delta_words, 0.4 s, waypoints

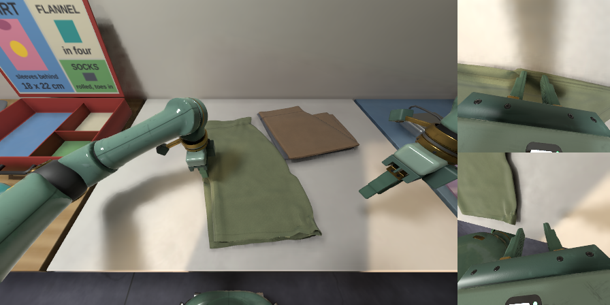R 312 317 163, -24 97 -9, 91 26 33, 40. L -76 429 292, 8 100 0, -6 1 100, 29. Base. Head 0 50. Camera 448, 0 76 64, 100 0 0

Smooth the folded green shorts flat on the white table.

R left 6 up 1 away 5 tipaway 1 ccw 3 open 3 L left 1 up 4
